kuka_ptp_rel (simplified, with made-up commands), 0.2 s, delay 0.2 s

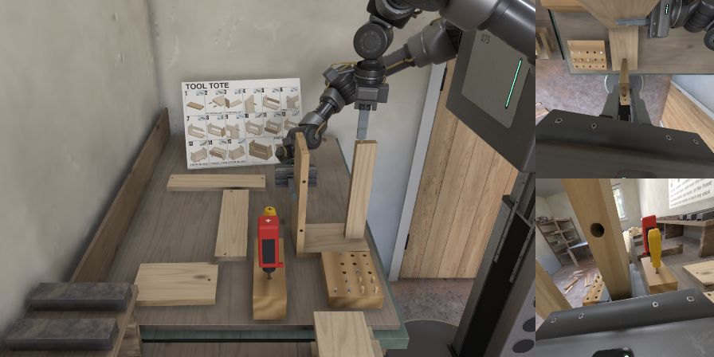R joints 54 31 -92 78 2 44 -125, 530 -21 175, 0 100 0, 100 0 -1, 18. L joints 120 -4 -103 111 -65 23 10, 393 -25 343, 0 0 -100, -27 -96 0, 20. Torso joints 837. Base. Camera 663 853 741, -5 -86 -51, -100 6 1

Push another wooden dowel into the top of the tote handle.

R: PTP_REL {A1 -0.02, A2 0.01, A3 0.02, A4 -0.07, A5 0.01, A6 0.09, A7 0.01}
R: GRIP(0.2)
L: PTP_REL {A1 -0.64, A2 1.17, A3 -0.60, A4 1.01, A5 0.01, A6 -0.92, A7 -0.46}
